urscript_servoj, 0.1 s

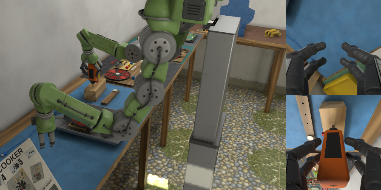R joints 8 19 45 35 122 116 126, 612 -359 166, 3 -35 -94, 100 9 -1, 44, tips 18 -30 146, 18 30 146, -18 30 146, -18 -30 146. L joints 25 6 11 105 133 153 49, 476 308 160, 20 -21 -96, -61 74 -29, 30, tips 19 23 147, 18 -23 147, -18 -23 146, -18 23 147. Torso joints 805. Base. Camera -193 1188 925, 27 -85 -46, -94 -33 6
servoj([0.1403, 0.3261, 0.7890, 0.6144, 2.1218, 2.0168, 2.1952]) # right
rq_move(165) # right
set_thumb([0.018, -0.030, 0.146]) # right
set_index([0.018, 0.030, 0.146]) # right
set_middle([-0.018, 0.030, 0.146]) # right
set_ring([-0.018, -0.030, 0.146]) # right
servoj([0.4431, 0.0981, 0.1962, 1.8240, 2.3276, 2.6677, 0.8467]) # left
rq_move(195) # left
set_thumb([0.019, 0.023, 0.147]) # left
set_index([0.018, -0.023, 0.147]) # left
set_middle([-0.018, -0.023, 0.146]) # left
set_ring([-0.018, 0.023, 0.147]) # left
set_torso([0.805])
set_base([0.000, 0.000, 0.0000])

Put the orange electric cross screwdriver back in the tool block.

rq_move(129) # right
set_thumb([0.018, -0.038, 0.147]) # right
set_index([0.018, 0.039, 0.147]) # right
set_middle([-0.018, 0.040, 0.147]) # right
set_ring([-0.018, -0.040, 0.147]) # right
set_index([0.018, -0.022, 0.146]) # left
set_middle([-0.018, -0.022, 0.146]) # left
set_ring([-0.018, 0.022, 0.147]) # left
set_base([0.000, 0.000, 0.0002])
